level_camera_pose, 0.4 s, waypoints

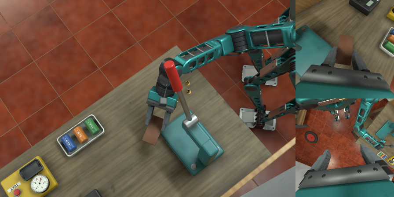R 264 826 793, 0 100 0, -14 0 -99, 94. L -39 1305 368, -26 70 -66, -93 1 37, 49. Camera 1379, -5 94 33, 100 5 0
R566707448500600500486500401094 L490826342474570434407501537049

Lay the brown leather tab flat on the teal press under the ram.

L505827347504568427400501495037
